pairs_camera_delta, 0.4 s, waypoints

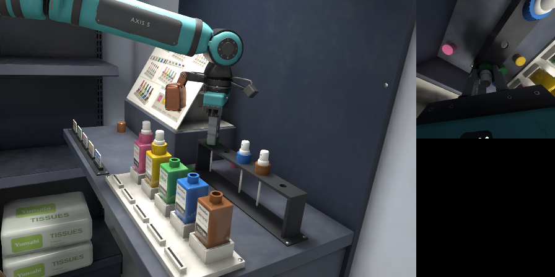R 13 -2 848, -9 95 31, -19 29 -94, 31. Camera 1165, 9 -95 -31

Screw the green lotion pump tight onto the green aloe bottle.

position x=+2 y=-17 z=-6 rotation rx=-0.2 ry=+0.0 rz=+0.0 grip=-30
